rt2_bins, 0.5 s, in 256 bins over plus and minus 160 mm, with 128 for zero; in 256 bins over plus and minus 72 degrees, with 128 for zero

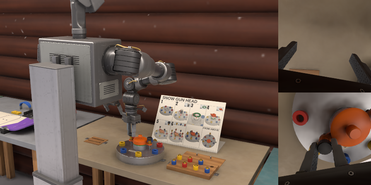R 414 8 116, 0 0 -100, -18 -98 0, 27. L 549 261 174, 47 0 -88, 0 -100 0, 110. Base. Camera -961 -1136 788, 76 60 -23, 62 -79 -1

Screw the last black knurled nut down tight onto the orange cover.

0 128 129 128 128 128 28 212 128 128 128 128 128 128 0 128 128 128
